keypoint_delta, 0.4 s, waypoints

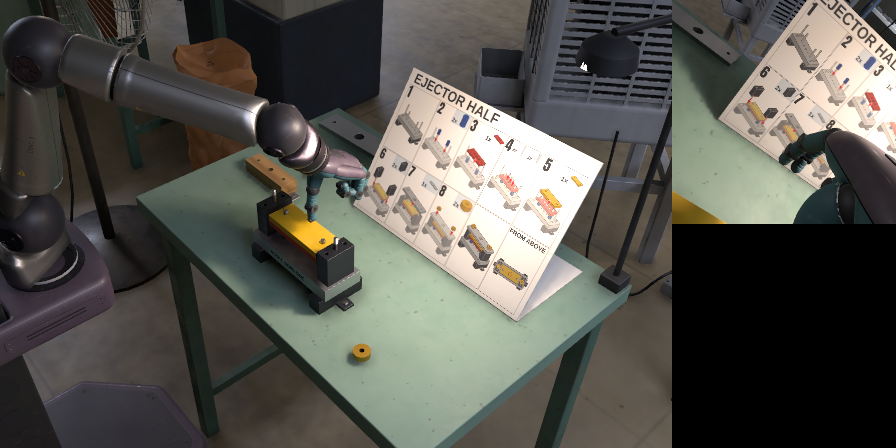R -3 770 982, 1 100 2, 76 -2 65, 82, tips 15 -2 125, 24 95 125, 7 95 125, -10 40 62, -21 39 56. Base. Camera 918, 0 64 77, 100 0 0

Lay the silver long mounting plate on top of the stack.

R492498660504500503496500498t500500500i500501500m500500500r500500505l501500502 B500500500
